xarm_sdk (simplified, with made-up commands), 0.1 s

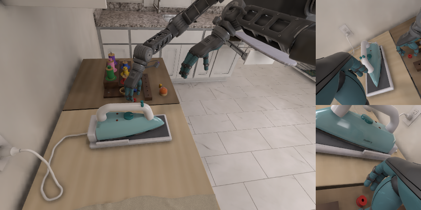R 593 -125 34, 0 0 -100, 82 57 0, 45, tips 16 17 124, 24 77 125, 6 77 125, -10 40 66. L 395 60 255, 0 0 -100, -100 0 0, 96, tips 15 12 123, 21 -106 124, 4 -106 125, -13 -107 122. Base. Camera 778 494 567, -34 -65 -68, -91 42 6
right.set_servo_cartesian([592.6, -124.5, 34.4, 179.8, -0.1, 124.9])
right.set_gripper_position(401)
right.move_thumb(15.5, 16.5, 123.7)
right.move_index(24.0, 77.0, 125.1)
right.move_middle(6.5, 76.7, 124.8)
right.move_ring(-10.0, 40.0, 65.5)
left.set_servo_cartesian([395.1, 60.2, 254.5, -179.8, -0.3, -90.3])
left.set_gripper_position(850)
left.move_thumb(15.0, 12.0, 123.1)
left.move_index(21.0, -105.7, 124.2)
left.move_middle(4.0, -106.2, 125.3)
left.move_ring(-12.5, -106.9, 121.6)
base.move(0.0, 0.0, 0.0)

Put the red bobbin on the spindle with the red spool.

right.set_servo_cartesian([592.8, -126.0, 30.4, 179.8, -0.1, 124.9])
right.set_gripper_position(223)
right.move_thumb(14.5, 27.5, 123.8)
right.move_index(24.0, 66.0, 125.1)
right.move_middle(6.5, 65.7, 124.8)
right.move_ring(-10.0, 39.8, 64.9)
base.move(0.0, -0.1, 0.0)
